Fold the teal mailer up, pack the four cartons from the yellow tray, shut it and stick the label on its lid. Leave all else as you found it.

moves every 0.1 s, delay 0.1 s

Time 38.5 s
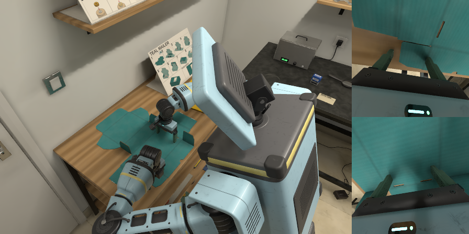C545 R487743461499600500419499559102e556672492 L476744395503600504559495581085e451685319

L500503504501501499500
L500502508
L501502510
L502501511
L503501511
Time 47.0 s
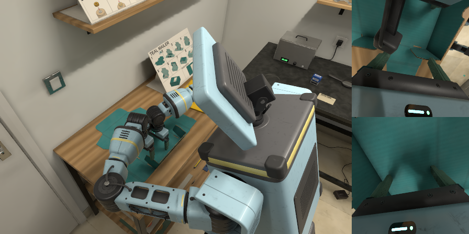C545 R476743449499600500419499559102e544673482 L460725420502600500581498442099e450670345

L487514509
L492512505
hold
hold
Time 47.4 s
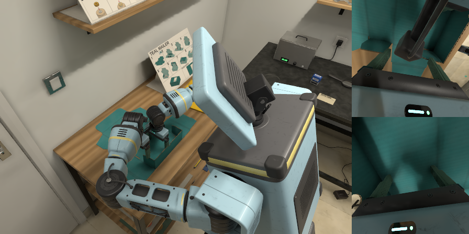C545 R476743449499600500419499559102e544673482 L456726423501600500581499442098e451671347

hold
R500493500
R500470501
R498451503
R501448501500500500491e501471506
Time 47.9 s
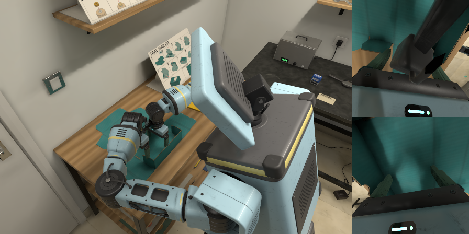C545 R476732449500600500419500558102e545668484 L456727423502600500582499442098e450671347

R511459493499500499500
R522474485499500498487
R526499483499500498500
R523520485499500498500
